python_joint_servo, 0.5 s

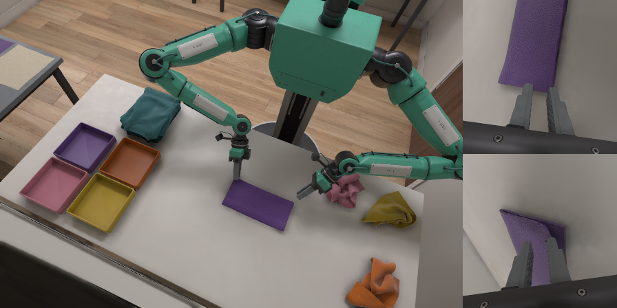R joints 87 42 -123 130 -163 62 22, 505 -122 46, 63 23 -74, -76 1 -65, 18. L joints 53 59 -85 132 23 -46 -10, 487 137 61, 57 -48 -67, -76 0 -64, 18. Torso joints 610. Base. Camera 972 13 1049, -47 -17 -86, -40 92 4
right.servo_j([1.515, 0.727, -2.140, 2.266, -2.843, 1.087, 0.379])
right.gripper.move(0.018)
left.servo_j([0.931, 1.033, -1.486, 2.304, 0.401, -0.802, -0.179])
left.gripper.move(0.018)
torso.move(0.610)
base.move(0.000, 0.000, 0.000)

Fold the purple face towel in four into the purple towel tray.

right.servo_j([1.561, 0.746, -2.137, 2.341, -2.775, 1.112, 0.318])
right.gripper.move(0.021)
left.servo_j([0.965, 1.101, -1.480, 2.387, 0.463, -0.835, -0.184])
torso.move(0.609)
